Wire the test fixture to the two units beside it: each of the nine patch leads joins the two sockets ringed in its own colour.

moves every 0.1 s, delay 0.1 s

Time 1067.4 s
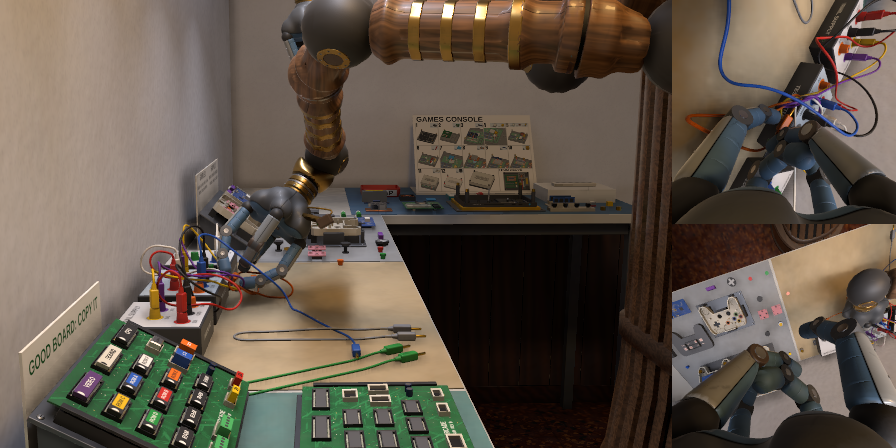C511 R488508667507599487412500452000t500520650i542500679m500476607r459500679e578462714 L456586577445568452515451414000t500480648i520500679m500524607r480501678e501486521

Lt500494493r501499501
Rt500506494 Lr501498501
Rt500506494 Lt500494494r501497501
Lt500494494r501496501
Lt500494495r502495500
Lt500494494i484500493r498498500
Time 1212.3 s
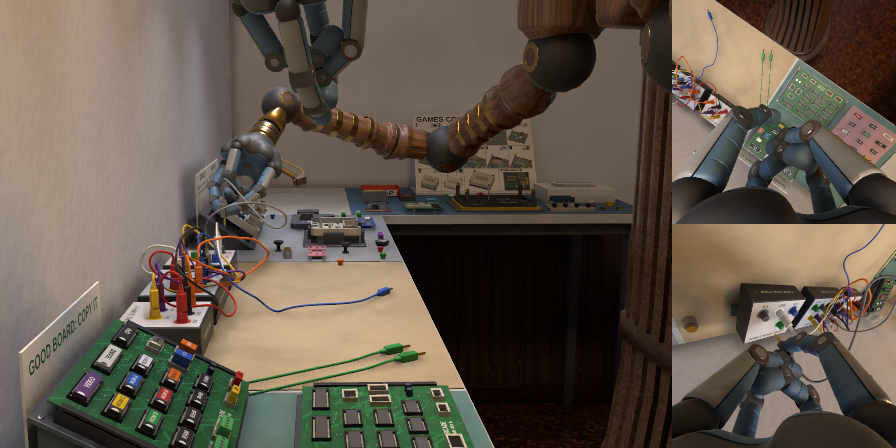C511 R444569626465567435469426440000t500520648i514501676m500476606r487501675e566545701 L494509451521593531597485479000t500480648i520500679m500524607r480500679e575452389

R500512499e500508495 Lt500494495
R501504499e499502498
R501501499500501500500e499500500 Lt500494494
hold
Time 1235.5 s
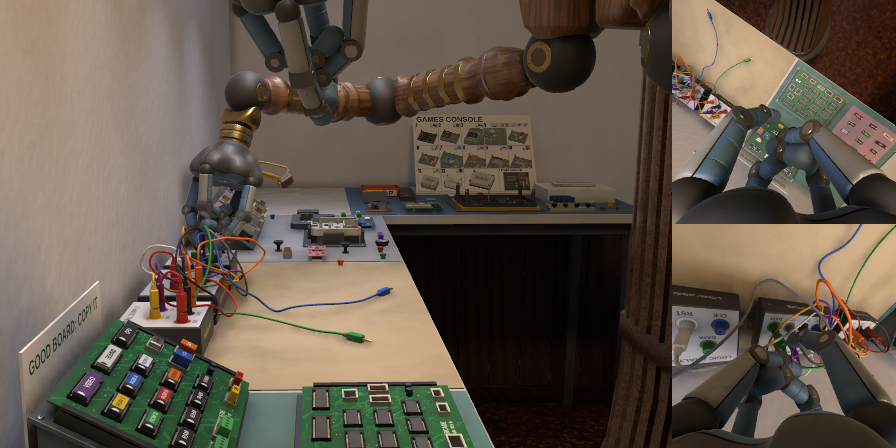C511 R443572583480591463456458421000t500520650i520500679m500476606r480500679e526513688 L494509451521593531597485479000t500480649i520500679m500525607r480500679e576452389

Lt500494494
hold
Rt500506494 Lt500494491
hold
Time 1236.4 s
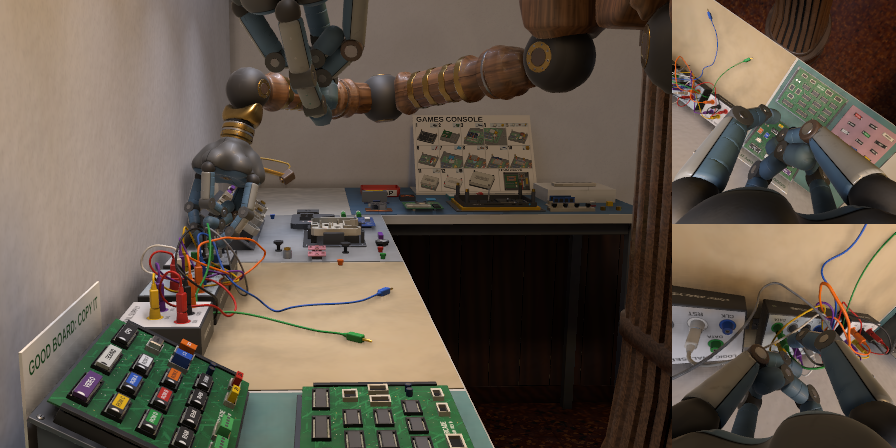C511 R445571587480591463456458421000t500520649i520500679m500476606r480500679e528513691 L494509451521593531597485479000t500480649i520500679m500524607r480500679e576452389

R507494510t500506491
R506494509t500506492 Lt500494494
R504496506
R502497503 Lt500494491
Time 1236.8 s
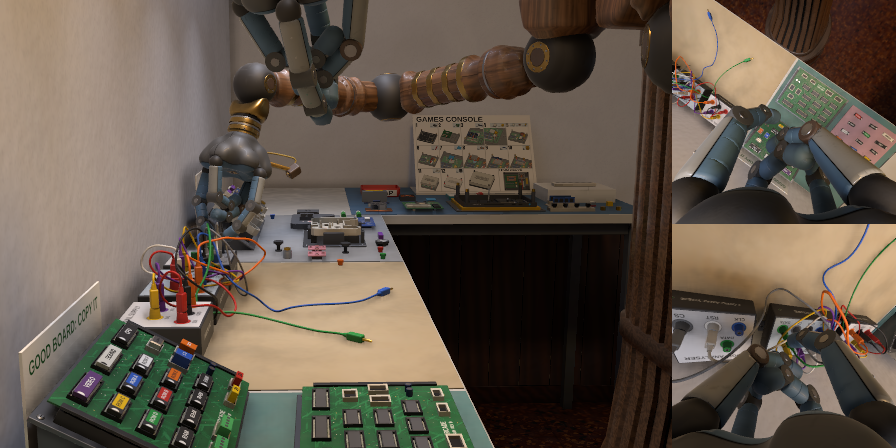C511 R447569590480591463456458421000t500521648i520500679m500476606r480500679e531513694 L494509451521593531597485479000t500480650i520500679m500524607r480500679e576452389

Rt500506494
Rt500505495
Rt500505495
Rt500505495
R500499501 Lt500494494
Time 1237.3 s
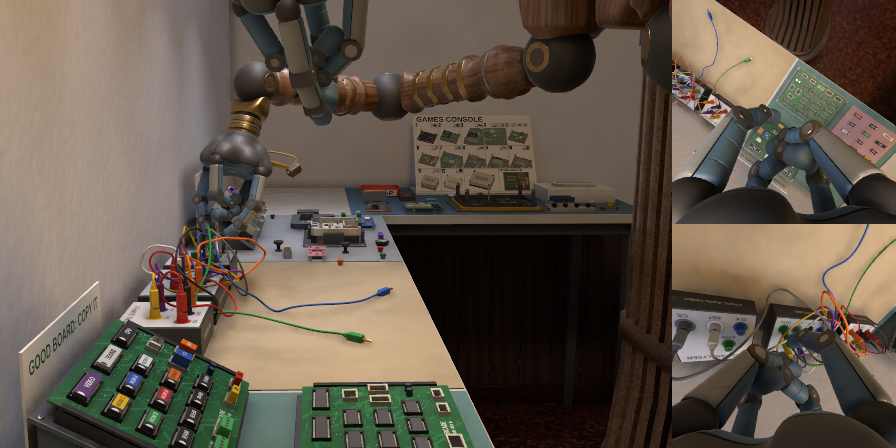C511 R447569590480591463456458421000t500520649i520500679m500476606r480500679e531513694 L494509451521593531597485479000t500480648i520500679m500524607r480500679e576452389

R498499503499497501500t500506492 Lt500494495
R496499504498495501500t500506491
R495498505497494501500e501503500 Lt500494494
R495498506497493502500
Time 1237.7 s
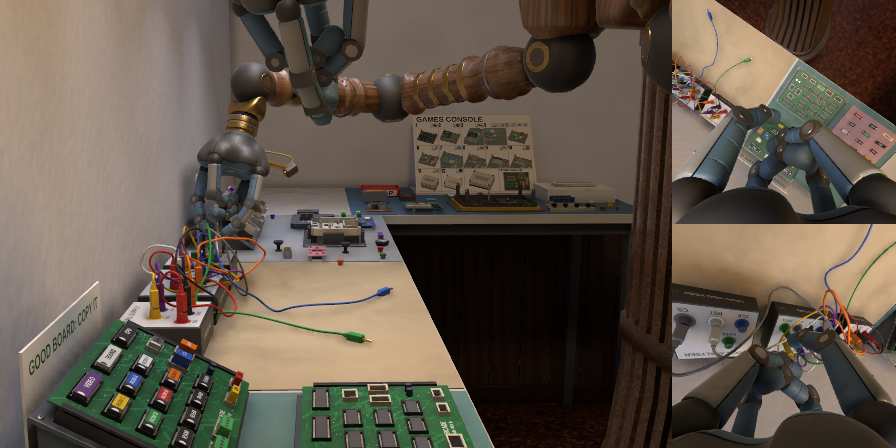C511 R445569591481590460461456419000t500520647i520500679m500476606r480500679e532514694 L494509451521593531597485479000t500480650i520500679m500524607r480500679e576452389

R496499505497493502500t500506494 Lt500494491
R495499504497493501500
R495499504497493501500t500505495
R495500504497494501500t500505495 Lt500494493
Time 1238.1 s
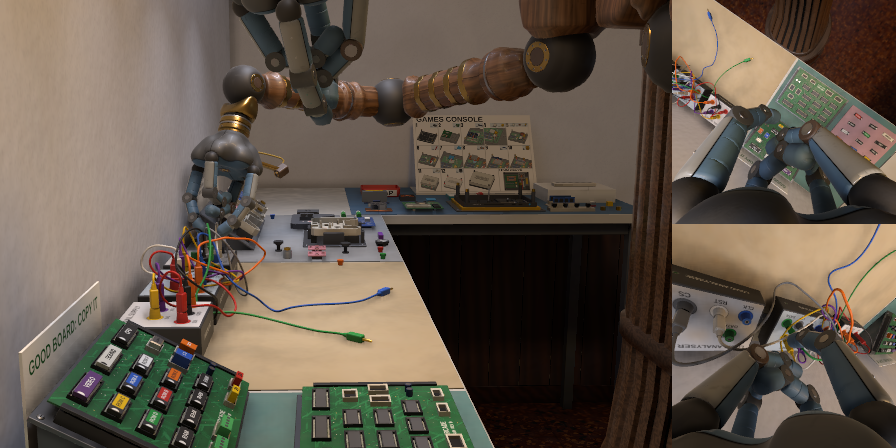C511 R443568593484587454471451418000t500520649i520500679m500475606r480500679e533516694 L494509451521593531597485479000t500480648i520500679m500524607r480500679e576452389

R495500504497494501500
R495500503497493501500 Lt500494494
R495500502497493501500t500506492 Lt500494495
R495500502497493501500t500506491
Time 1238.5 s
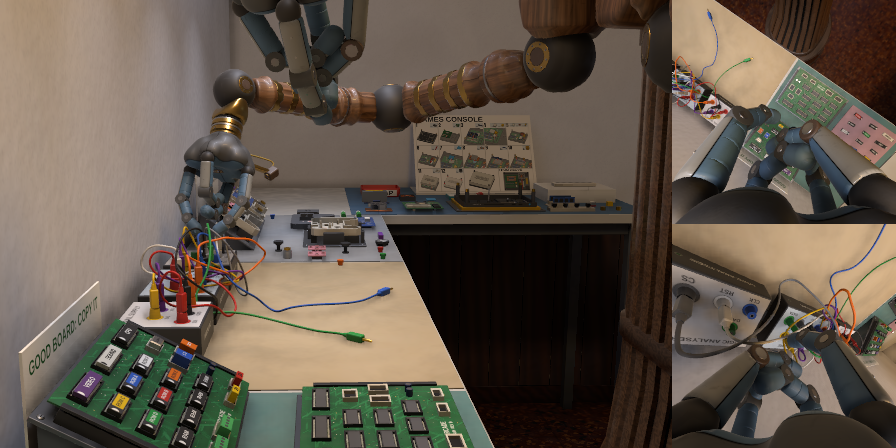C511 R440569594488585448481447418000t500520649i520500679m500476606r480500679e532520693 L494509451521593531597485479000t500480650i520500679m500524607r480500679e576452389

R495501501497494501500t500506492 Lt500494494
R495502501497494501500e494505493
R495503499496493500500e492503492 Lt500494491
R495503497497493500500t500506494e491505490
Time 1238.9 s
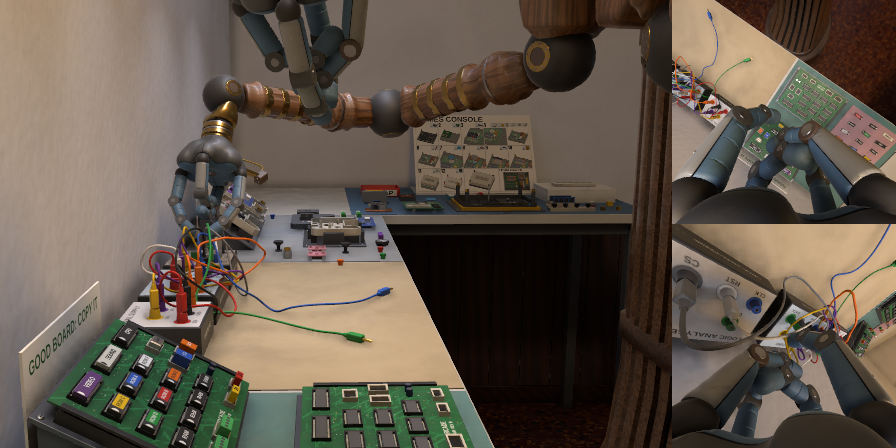C511 R438569595492582443489443419000t500520648i520500679m500476606r480500679e531522691 L494509451521593531597485479000t500480650i520500679m500524607r480500679e576452389

R495505494497493501500t500505495e490508488
R495505491497494501500t500505495
R496505487498496500500t500505495
R498504485499498500500 Lt500494494
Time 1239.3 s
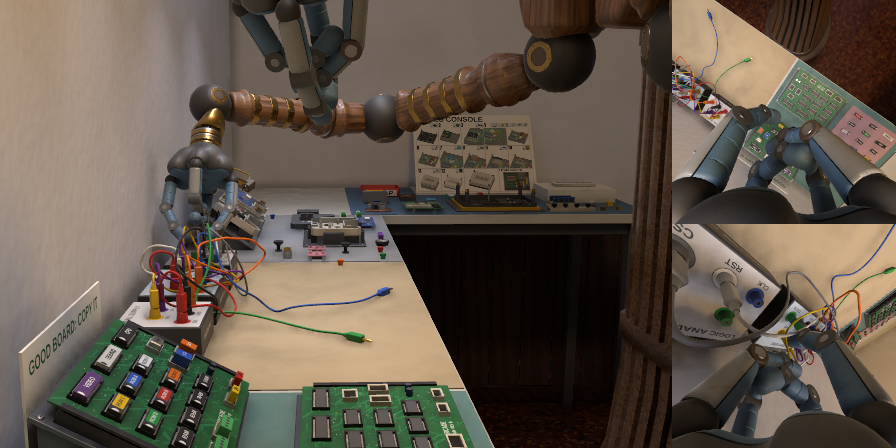C511 R435572590499579439498439421000t500520649i520500679m500476606r480500679e527525685 L494509451521593531597485479000t500480648i520500679m500524607r480500679e576452389

R500502490t500506492 Lt500494495
R501500497t500506491
Lt500494494
Rt500506493
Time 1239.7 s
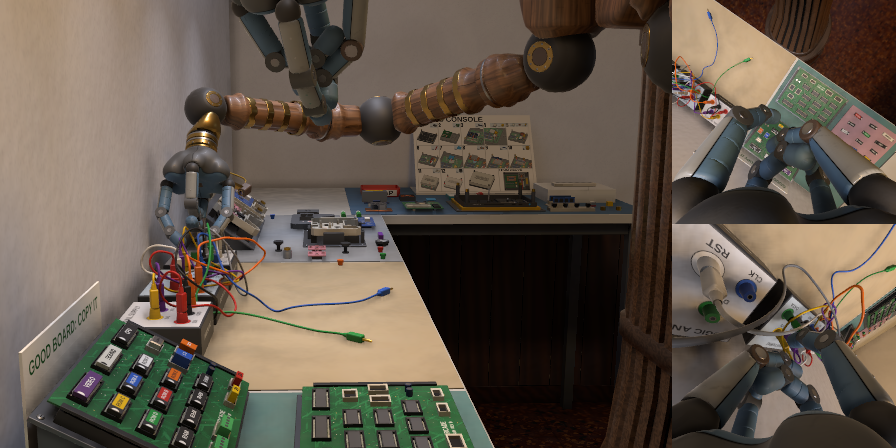C511 R435573587499579439498439421000t500520647i520500679m500476606r480500679e525526684 L494509451521593531597485479000t500480650i520500679m500524607r480500679e576452389

Lt500494491
R501500500t500506494
Rt500505495
R501499500500499500500t500505495 Lt500494493
Rt500505493m500500504
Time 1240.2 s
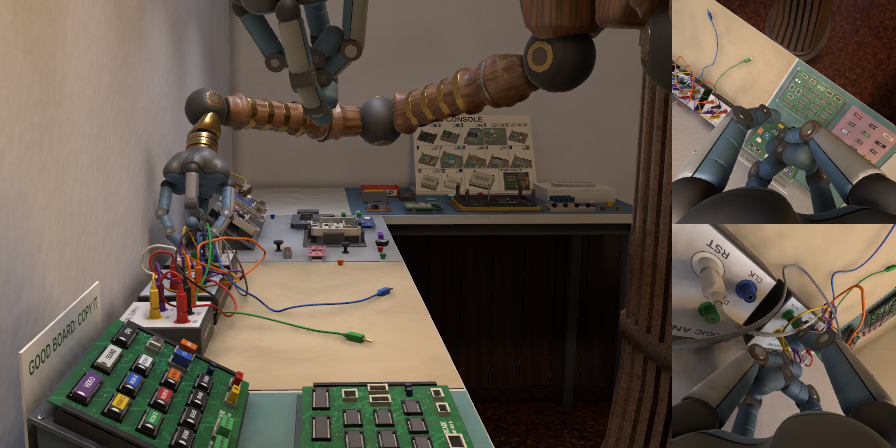C511 R435573587499579439499439421000t500520649i520500679m500475606r480500679e525526684 L494509451521593531597485479000t500480648i520500679m500524607r480500679e576452389

Rt500506493 Lt500494494
Rt500505494m500499503 Lt500494495
Rt500504495m500499503
Rm500499502 Lt500494494
hold
Rt500504495 Lt500494491
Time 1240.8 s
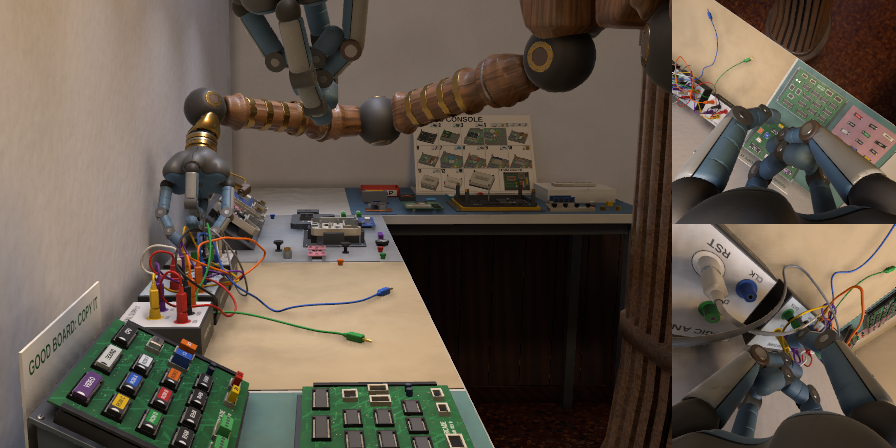C511 R435573587499579439499439421000t500521647i520500679m500476606r480500679e525526684 L494509451521593531597485479000t500480650i520500679m500524607r480500679e576452389

Rt500504494i492500496r508500496
Rt500505494
Ri492500496r508500496
Rt500505493i492500495r508500495
Rt500505493i492500495r508500495 Lt500494494
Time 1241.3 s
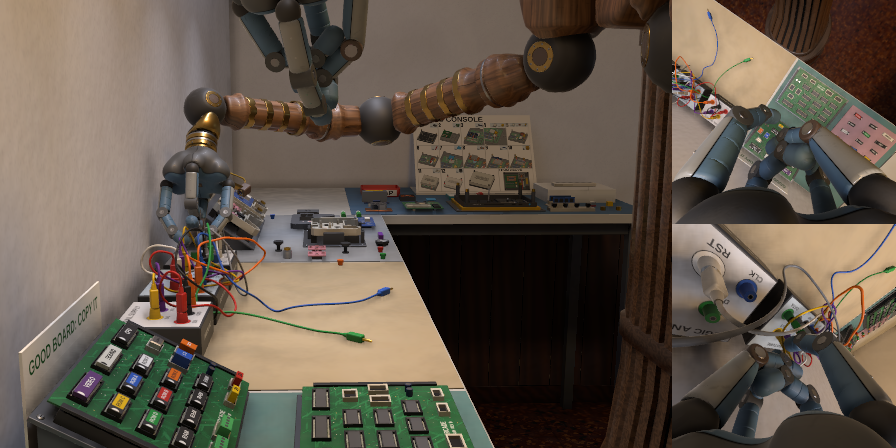C511 R435573587499579439499439421000t500521648i513500675m500476605r488500675e525526684 L494509451521593531597485479000t500480648i520500679m500524607r480500679e576452389

Ri492500495r508500495 Lt500494495
Rt500504495i492500495r508500495
Lt500494494
hold
Rt500504495 Lt500494491
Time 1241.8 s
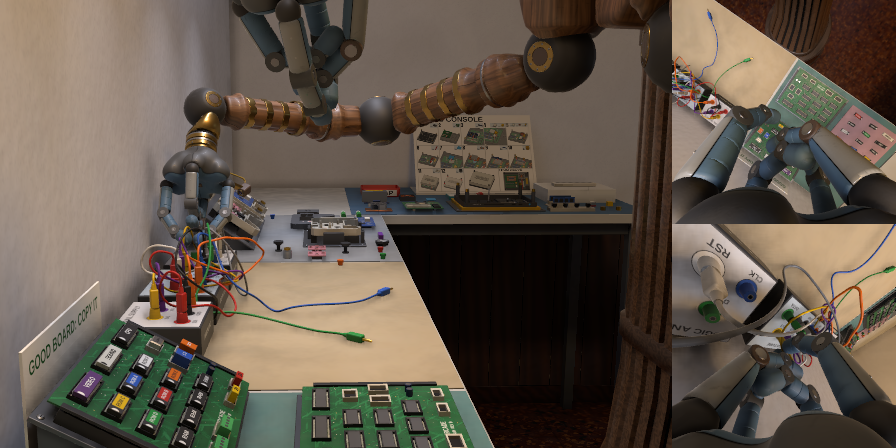C511 R435573587499579439499439421000t500521646i511500674m500476605r490500673e525526684 L494509451521593531597485479000t500480649i520500679m500524607r480500679e576452389

hold
Rt500504494
Rt500505494 Lt500494493
R503499502t500505493
R506499505 Lt500494494
R509499508t500505494 Lt500494495
R510499508t500505494
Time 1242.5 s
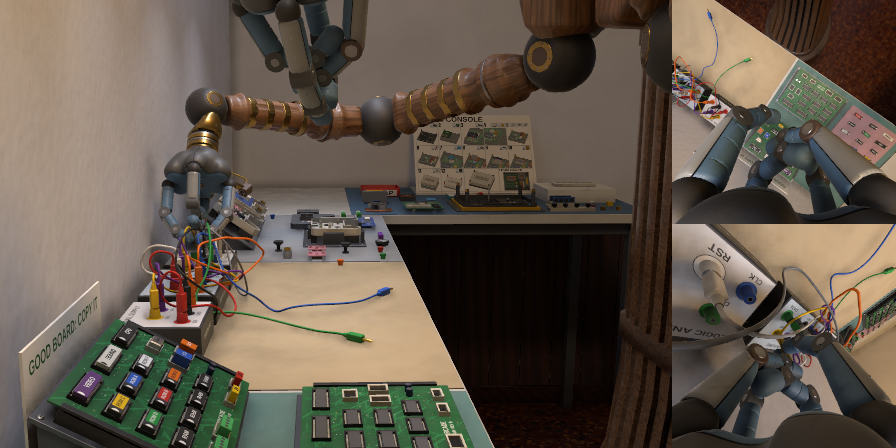C511 R436573588499579439499439421000t500521646i511500674m500476605r490500673e527526686 L494509451521593531597485479000t500480649i520500679m500524607r480500679e576452389

R510499507t500504495 Lt500494494
R510498506e506499506
R508497504i492500495 Lt500494491
R505498502
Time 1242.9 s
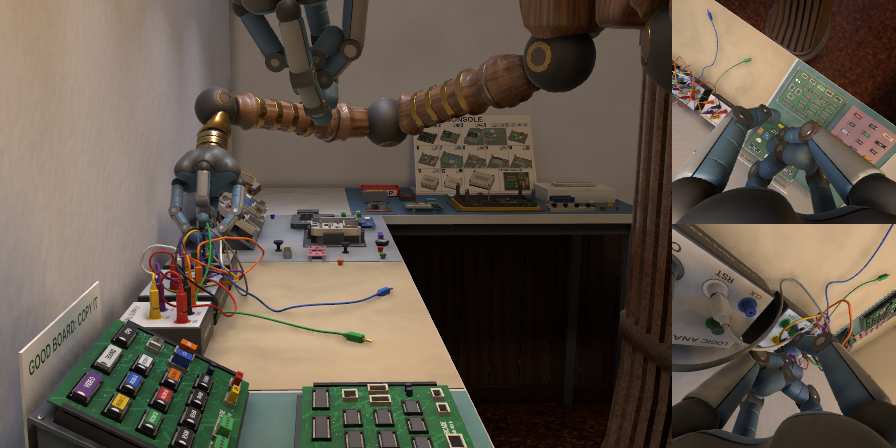C511 R440572591499579439499439421000t500521646i511500674m500477605r490501673e530526689 L494509451521593531597485479000t500480650i520500679m500524607r480500679e576452389

R503499502t500504494
hold
Rt500505494
Rt500505493 Lt500494494
Rt500505494 Lt500494495
R501497501t500505494
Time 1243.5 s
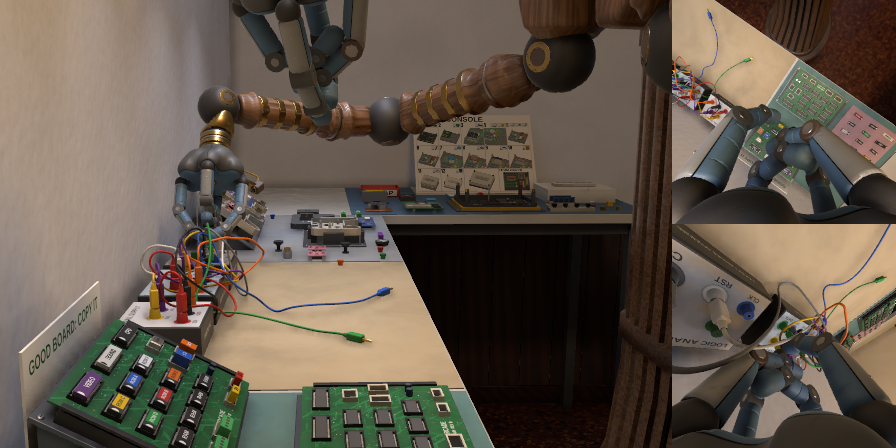C511 R441572591499579439499439421000t500521646i511500674m500476604r490501673e531526689 L494509451521593531597485479000t500480649i520500679m500525607r480500679e576452389

R502494501 Lt500494494
R503491500t500504495
R503490500 Lt500494491
R503492500
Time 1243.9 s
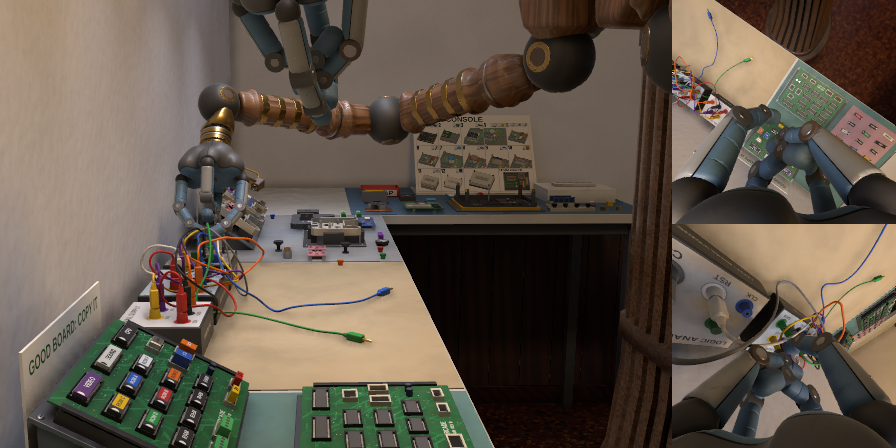C511 R441570591499579439499439421000t500521646i511500674m500477605r490501673e531525689 L494509451521593531597485479000t500480650i520500679m500524607r480500679e576452389

hold
Rt500504494 Lt500494493
hold
Rt500505494 Lt500494494
Rt500505493i508500504r492499504 Lt500494495
Rt500505494
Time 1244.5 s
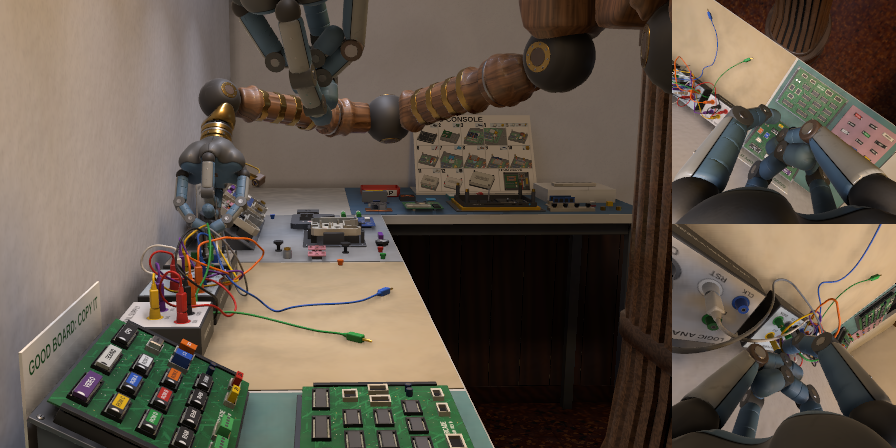C511 R442569591499579439499439421000t500521646i511500674m500476604r490501673e531525689 L494509451521593531597485479000t500480649i520500679m500524607r480500679e576452389

Rr492499504 Lt500494494
Rt500504494i505500503r495500503
Rt500504495 Lt500494491
Rr498500502
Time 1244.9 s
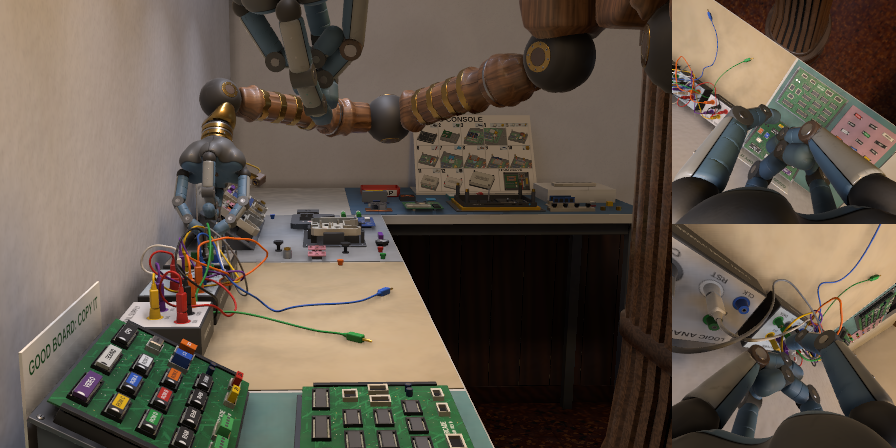C511 R442568591499579439499439421000t500521645i519500678m500476605r481500678e531525689 L494509451521593531597485479000t500480649i520500679m500524607r480500679e576452389

Rt500504494
Rt500504494
hold
Rt500505493 Lt500494494
Lt500494495
Rt500505494
Rt500505495 Lt500494494
R502500499501502500500t500505498m500499508
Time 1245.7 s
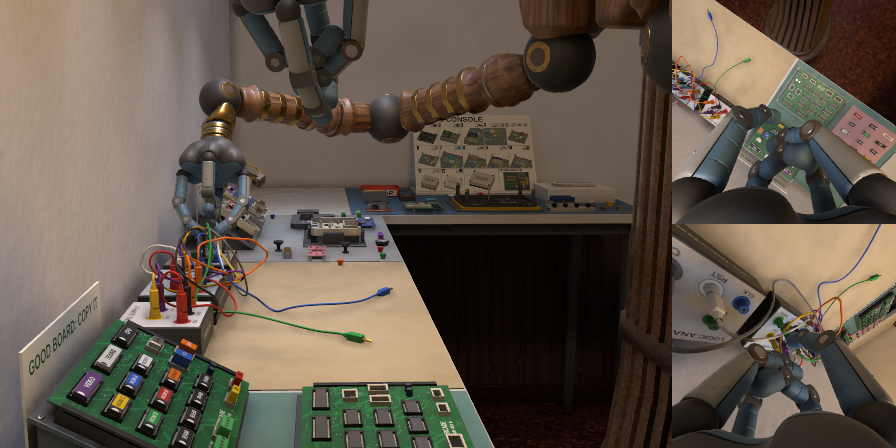C511 R442568591499579439499439421000t500521645i519500679m500476605r480500679e531525689 L494509451521593531597485479000t500480650i520500679m500524607r480500679e576452389

R503501497503504500500t500505495 Lt500494491
R503503494506506500500
R504505490508509500500e493485499
R504505487509510499500t500505494m500498507 Lt500494493
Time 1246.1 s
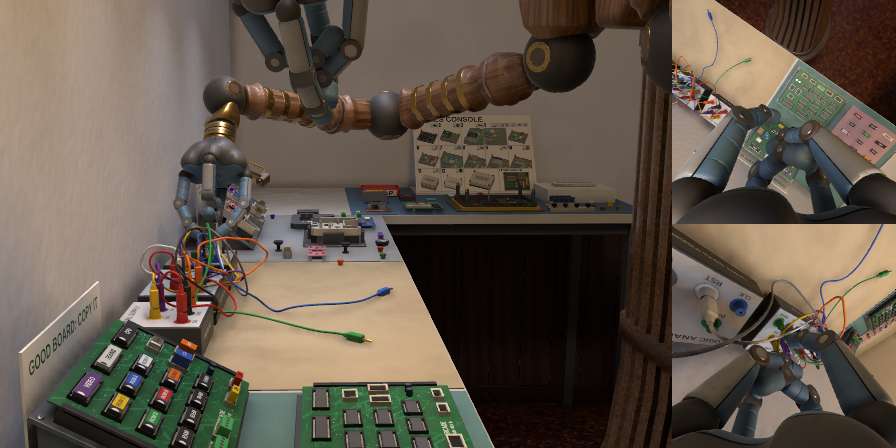C511 R442570589494584446491445417000t500521646i519500679m500476605r480500679e530521690 L494509451521593531597485479000t500480648i520500679m500524607r480500679e576452389

R503503487510510499500
R503503489508509499500t500505495 Lt500494494
R502502492506507499500t500505495 Lt500494495
R501500496504504499500t500505495
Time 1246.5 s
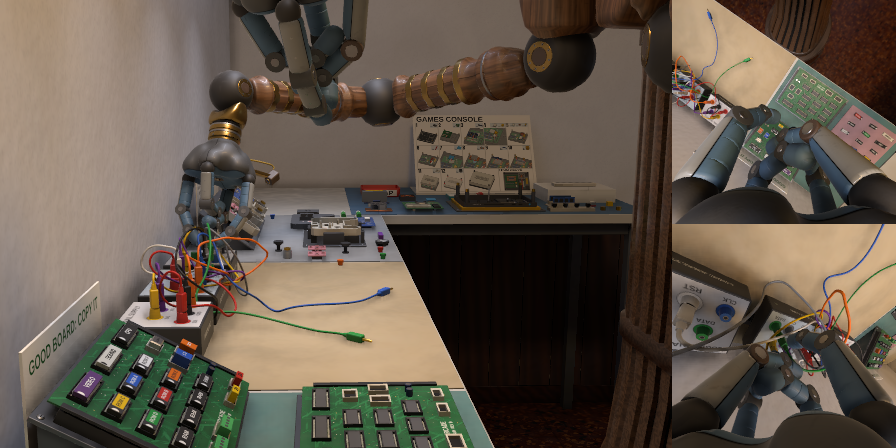C511 R443572584489590458478456413000t500521648i519500679m500476605r480500679e525514687 L494509451521593531597485479000t500480650i520500679m500524607r480500679e576452389

R501499498t500505496m500499508 Lt500494494
R502500499m500499508
R502500500500500500500 Lt500494491
Rt500506492
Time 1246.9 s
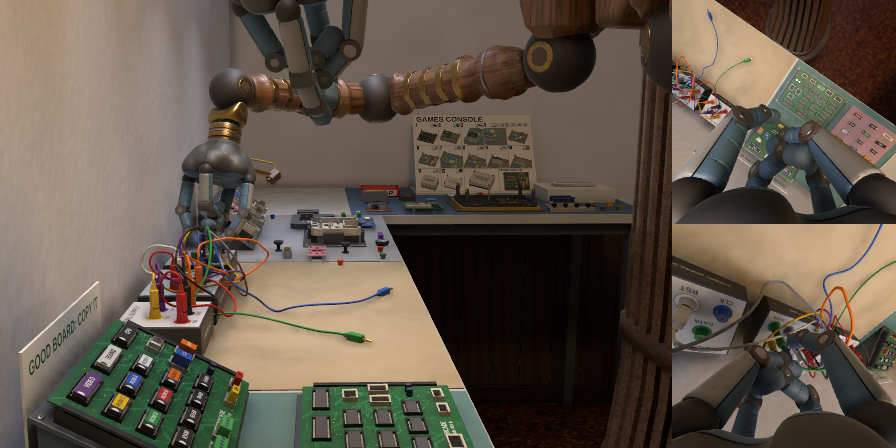C511 R443572583489591459477458412000t500520650i519500679m500476606r480500679e524513687 L494509451521593531597485479000t500480650i520500679m500524607r480500679e576452389

Rt500506491
Rt500506492
hold
Lt500494494
Rt500505495i482500491r517500492 Lt500494495
Ri480500488r520500488
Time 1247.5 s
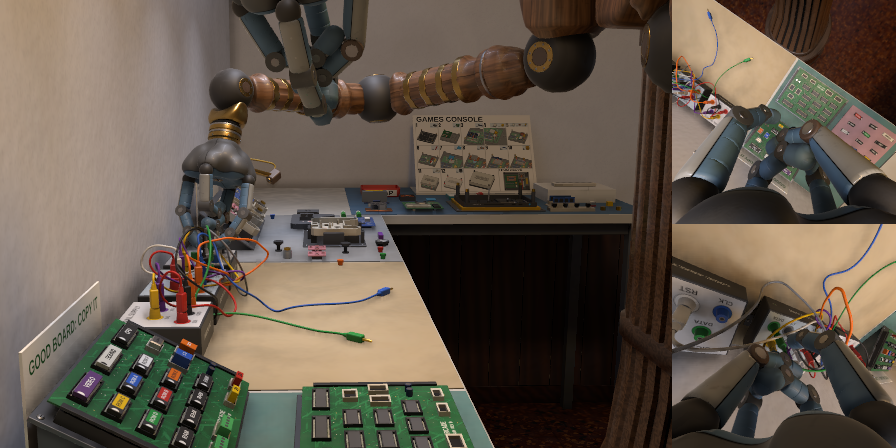C511 R443572583489591459477458412000t500521648i519500679m500476605r480500679e524513687 L494509451521593531597485479000t500480649i520500679m500525607r480500679e576452389

Rt500505496i480500488r520500488 Lt500494494
Ri481500487r519500487
R501499501i482500487r519501487 Lt500494491
Rt500506492
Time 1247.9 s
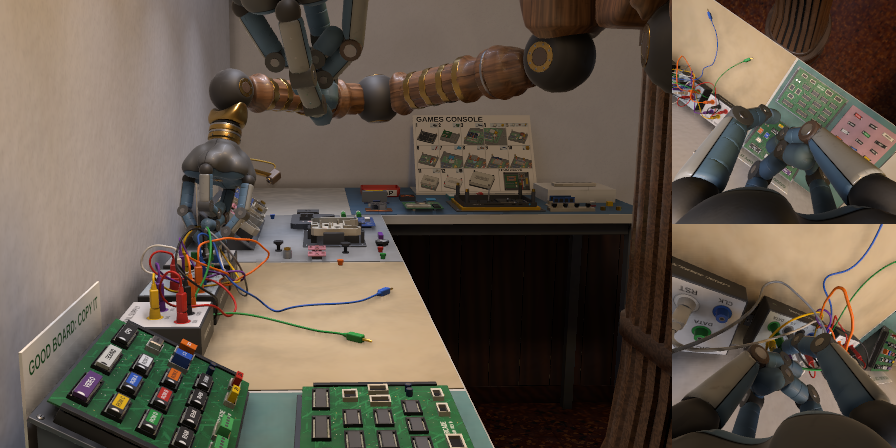C511 R443573583489591459477458412000t500520649i509500674m500476606r489499675e524514687 L494509451521593531597485479000t500480650i520500679m500524607r480500679e576452389

hold
Rm500498507 Lt500494493
hold
Lt500494494
Lt500494495
hold
Lt500494494
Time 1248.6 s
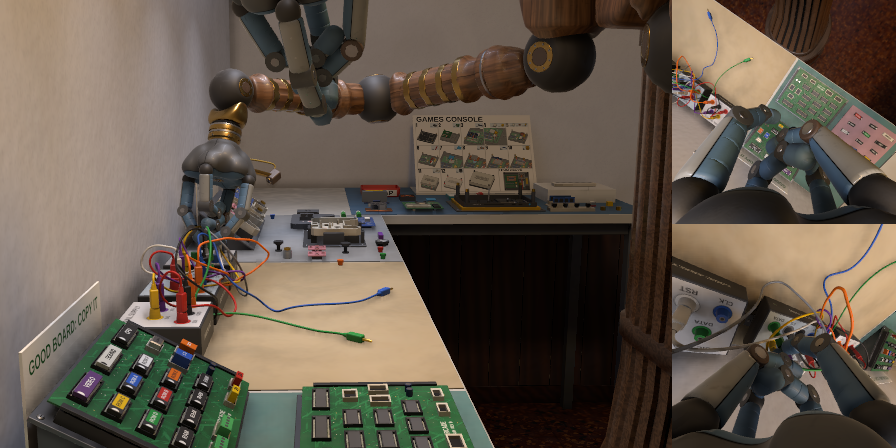C511 R443573583489591459477458412000t500521648i509500674m500475605r489500675e524514687 L494509451521593531597485479000t500480650i520500679m500524607r480500679e576452389

R501502501
R501509502 Lt500494491
R502515503e500507498
R502519503t500506493e500508498
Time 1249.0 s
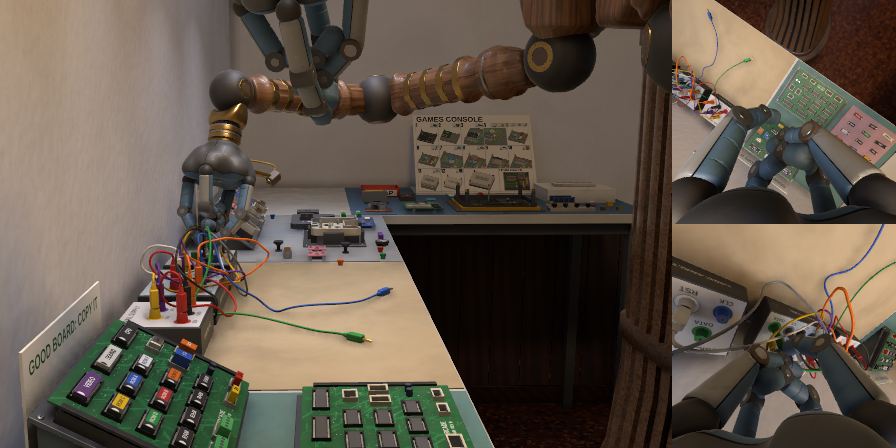C511 R443574584489590459477457412000t500521647i509502673m500476606r490503674e525514687 L494509451521593531597485479000t500480649i520500679m500524607r480500679e576452389

R502523502e500510497
R501524501
R501527500t500505494 Lt500494494
R501529499t500505495 Lt500494495
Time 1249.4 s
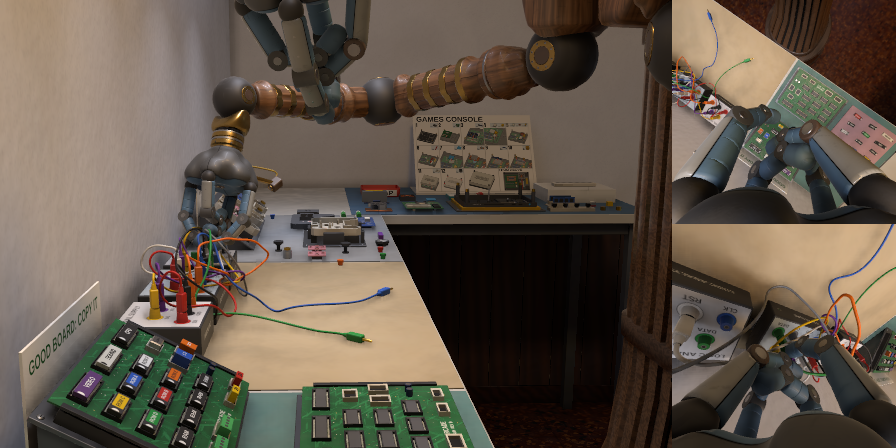C511 R443576585488590458477456413000t500521647i510508672m500476605r490509673e526516688 L495509451521593531597485479000t500480648i520500679m500524607r480500679e575452389

R501530498
Lt500494494
R501528497
Lt500494491
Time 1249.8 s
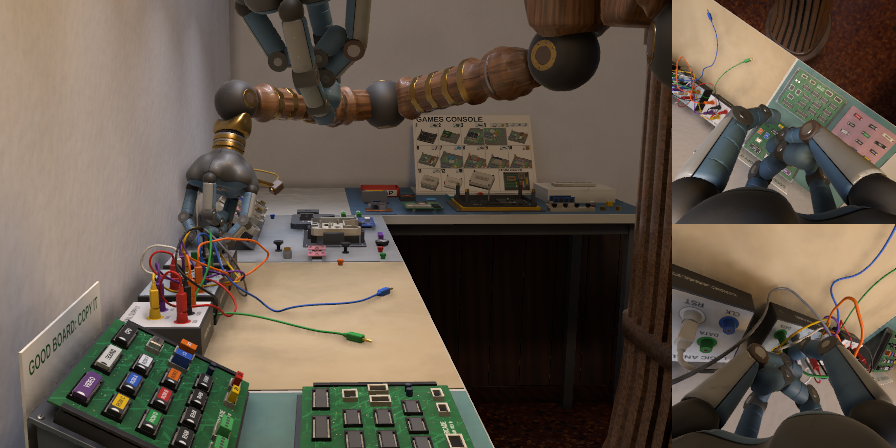C511 R443577586487589457477455414000t500521648i510511671m500476606r490512671e527517688 L495509451521593531597485479000t500480650i520500679m500524607r480500679e574452389

hold
R500521495
R500511494 Lt500494493
R500503493
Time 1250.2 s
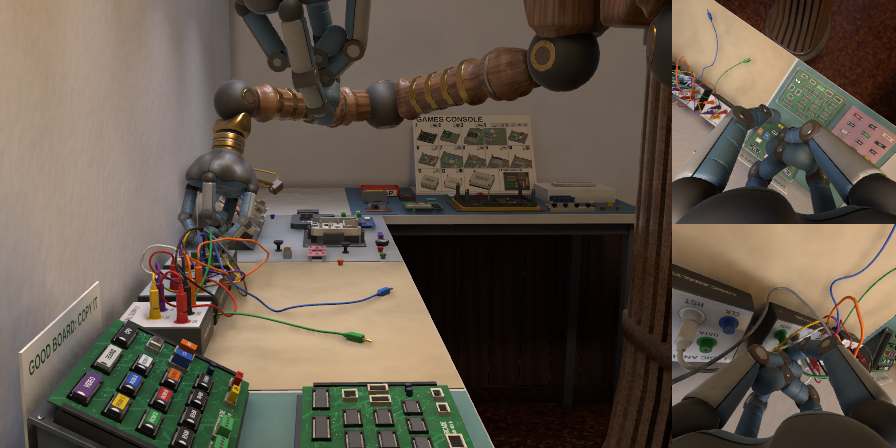C511 R443576585488590457477456413000t500520648i510508671m500476606r490509672e526517688 L494509451521593531597485479000t500480648i520500679m500524607r480500679e575452389

R501498494 Lt500494494
R501497496e494493496 Lt500494495
R502498498t500505495e496493498
Ri481500488r518500488e497496498 Lt500494494
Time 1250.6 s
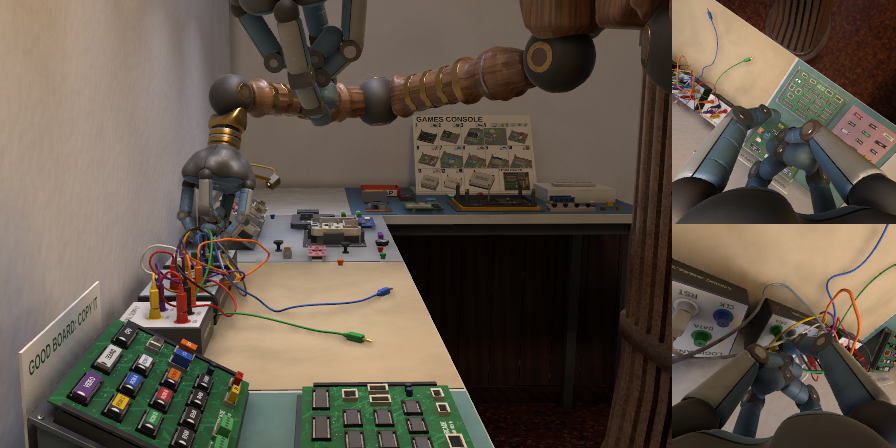C511 R443575584489591459477458412000t500520649i510501673m500475605r490501674e524514687 L494509451521593531597485479000t500480651i520500679m500524607r480500679e576452389

hold
Lt500494491
Rt500506492i510499501r490499501
Rt500506491
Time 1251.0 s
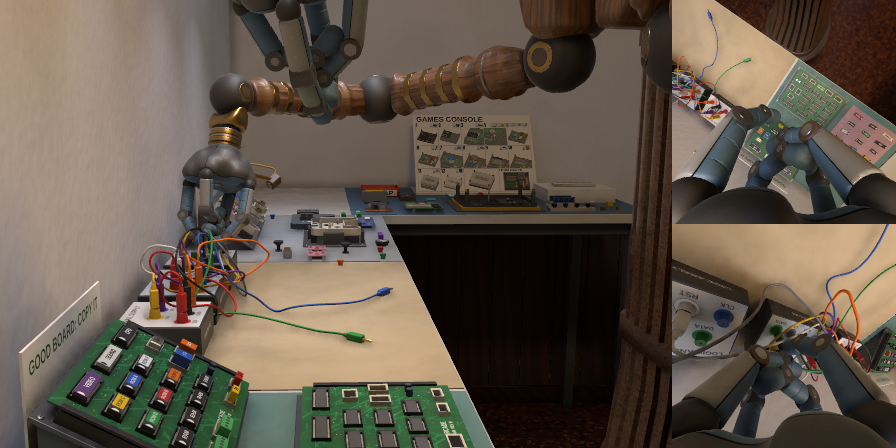C511 R443575584489591459477458412000t500520649i510501673m500476606r489502674e524514687 L494509451521593531597485479000t500480648i520500679m500524607r480500679e576452389

Rt500506492i510498501r490498501
Ri511499501r489499501
Ri505500503r496500503 Lt500494494
Rt500505494i501500503r499500503 Lt500494495
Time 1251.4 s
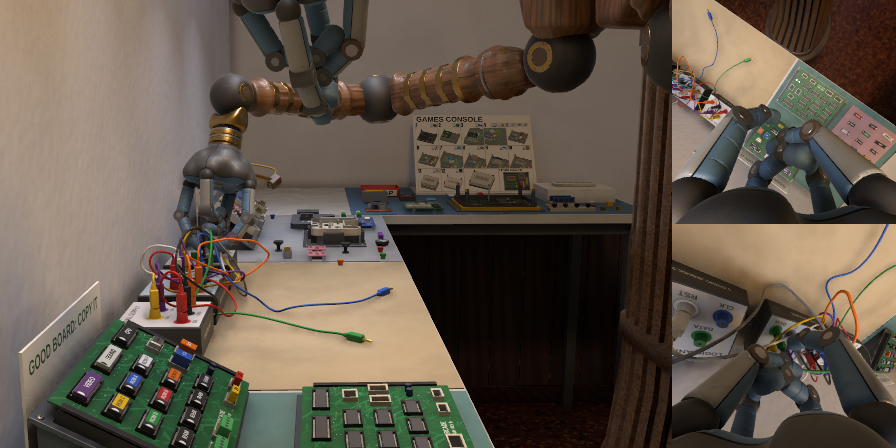C511 R443575584489591459477458412000t500521648i521500674m500476606r478500675e524514687 L494509451521593531597485479000t500480648i520500679m500524607r480500679e576452389

Rt500505495i496500502r504500502
Rt500505496i497500502m500499508r503500502 Lt500494494
Rr502500501
Ri500500502 Lt500494491
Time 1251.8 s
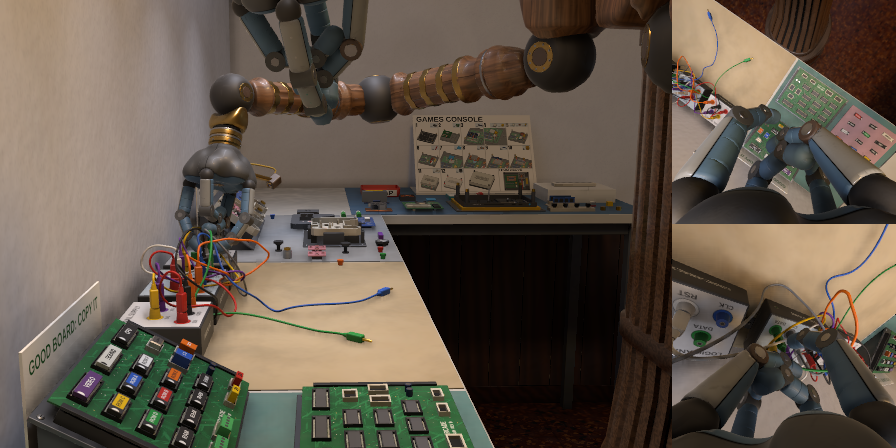C511 R443575584489591459477458412000t500520649i520500677m500476606r479500678e524514687 L494509451521593531597485479000t500480650i520500679m500524607r480500679e576452389

Rt500506492
hold
Lt500494493
hold
R501499501t500504494m500500503 Lt500494494
R500496507 Lt500494495
R500492515t500505494
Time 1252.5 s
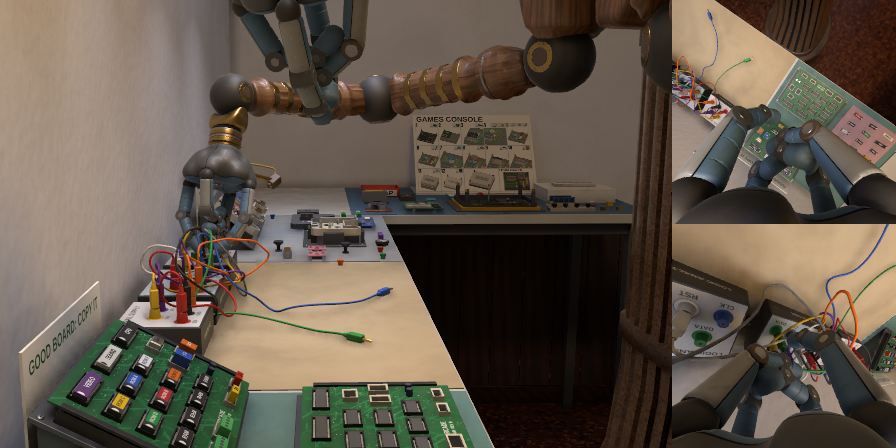C511 R443574585489591459477458412000t500521647i520500679m500476605r480500679e525514687 L494509451521593531597485479000t500480650i520500679m500524607r480500679e576452389

R499486522500501500500t500505493 Lt500494494
R499482525500502500500m500500503
R499475521499507501500t500504495 Lt500494491
R500470513497513501500e510488511
